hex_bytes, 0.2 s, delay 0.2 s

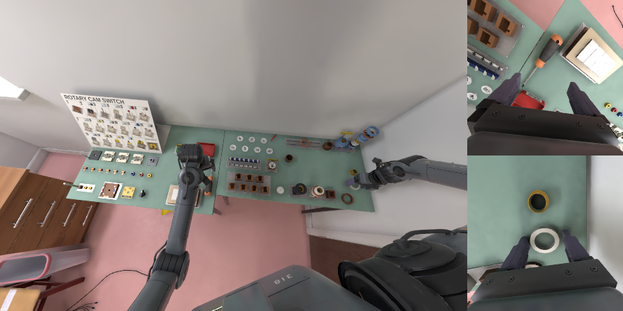R 637 808 176, 0 100 0, 99 0 -15, 67. L -144 695 211, 0 100 0, -94 0 -33, 94. Base. Camera 821, 0 92 39, 100 0 0

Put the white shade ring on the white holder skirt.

80080080080080080086E800800800800800800000800800800
